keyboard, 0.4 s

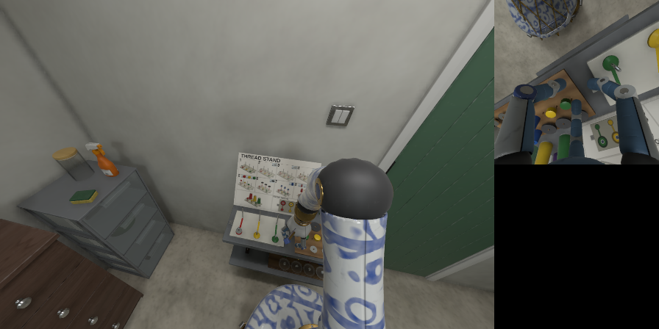R 203 707 338, -1 100 0, -29 0 96, 37, tips 0 -27 146, 23 14 146, -23 13 146. Base. Camera 784, 0 65 76, 100 0 0

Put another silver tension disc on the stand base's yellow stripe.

> d76 f9 s15 e16
